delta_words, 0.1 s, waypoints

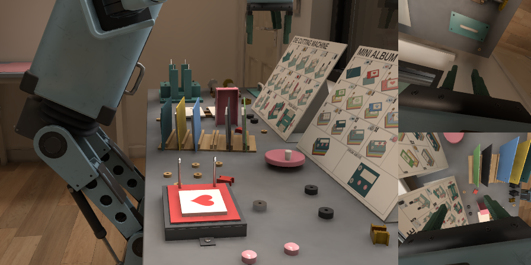R 183 72 1157, 0 100 0, -100 0 -9, 87. L 328 59 1845, 17 98 3, -18 0 98, 34. Base. Camera 348, 0 27 96, 100 0 0

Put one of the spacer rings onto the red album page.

R down 1 L right 0 B503508499
